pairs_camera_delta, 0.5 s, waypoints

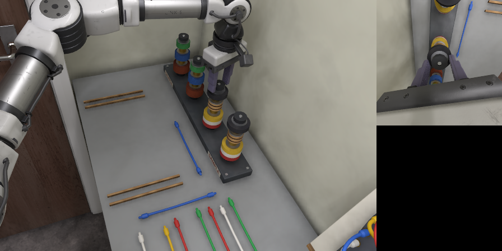R 84 -114 867, -7 67 74, -75 46 -48, 44. Base. Camera 1555, 8 -67 -74

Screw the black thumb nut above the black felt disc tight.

position x=+0 y=+0 z=+1 rotation rx=+3.2 ry=-31.1 rz=-34.6 | base forward=+0 left=+0 turn_left=+0.0
